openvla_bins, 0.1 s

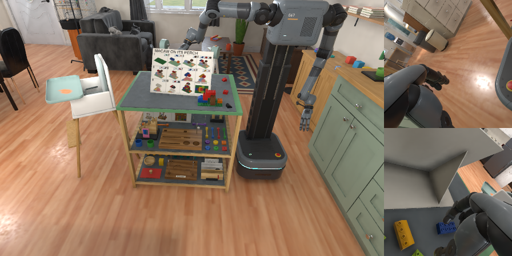R -72 -513 1708, -1 81 59, -79 35 -50, 27, tips 17 16 124, 26 76 125, 6 44 75, -13 40 66. L 883 -16 1733, 12 90 41, 53 -41 74, 96, tips 17 13 122, 29 -106 123, 6 -107 125, -18 -107 121. Base. Camera 1520, 2 -81 -59

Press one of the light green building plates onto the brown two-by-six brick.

126 136 139 127 137 133 71 128 128 128 128 128 128 128 128 128 128 128 128 128 128 128 128 128 128 255 128 128 128 128 128 128 128 128 128 128 128 128 128 128 128
